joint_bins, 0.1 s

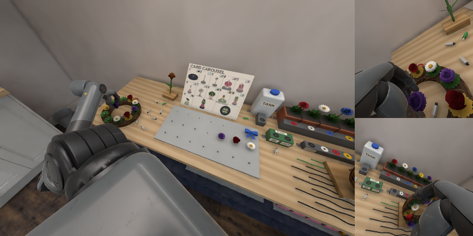R joints 29 79 2 127 74 -93 43, 519 -312 420, 0 0 -100, 100 0 0, 96, tips 17 -13 122, 29 106 123, 6 107 125, -18 107 121. L joints -34 33 55 106 52 -71 -4, 212 716 133, 0 -1 -100, -81 -59 1, 35, tips 16 -22 123, 26 -74 124, 6 -72 124, -13 -42 57. Torso joints 718. Base. Head 45 50. Camera 104 55 649, 46 46 -76, 71 -71 0

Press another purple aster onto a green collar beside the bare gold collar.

128 128 128 128 128 128 128 255 128 128 128 128 128 128 128 128 128 128 128 128 127 133 133 113 137 132 113 52 128 128 128 128 128 128 128 128 128 128 128 128 128 128 128 128 128 128
